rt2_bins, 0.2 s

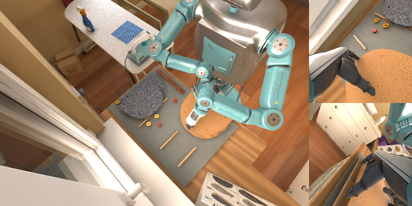R 323 138 74, 17 1 -99, -1 100 1, 67, tips 15 -11 123, 16 97 126, 6 44 75. L 473 135 97, -36 0 -93, -93 0 36, 71, tips 15 12 123, 16 -104 124, 6 -44 75. Base. Camera 816 344 1043, -25 -41 -88, -71 69 -12

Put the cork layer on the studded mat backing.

0 128 128 128 128 128 128 76 128 127 128 128 128 128 128 128 128 128 128 128 128 128 128 106 128 128 128 128 128 128 128 128 128 128 128 128
